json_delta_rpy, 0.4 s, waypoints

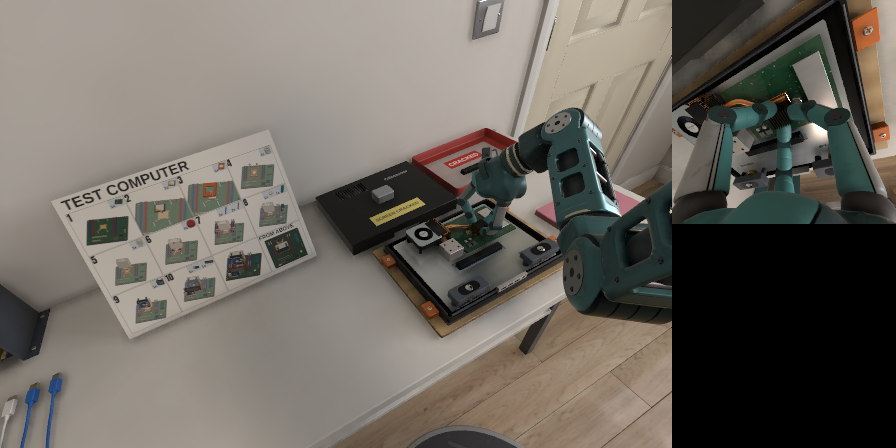R 464 143 47, -2 11 -99, -19 -98 -10, 17, tips 0 -19 150, 11 6 148, -16 9 151. Base. Camera -113 183 559, 65 36 -67, 37 -92 -13

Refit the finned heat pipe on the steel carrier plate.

{"arm": {"position": {"x": 0.5, "y": 0.1, "z": 2.3}, "rotation": {"roll": -0.9, "pitch": 0.5, "yaw": -0.1}, "grip": 0.01, "thumb": {"thumb_x": 0.0, "thumb_y": 22.6, "thumb_z": -12.5}, "index": {"index_x": -23.8, "index_y": -13.3, "index_z": -17.1}, "middle": {"middle_x": 29.1, "middle_y": -17.1, "middle_z": -20.2}}, "base": {"forward": 0.3, "left": 0.0, "turn_left": 0.0}}
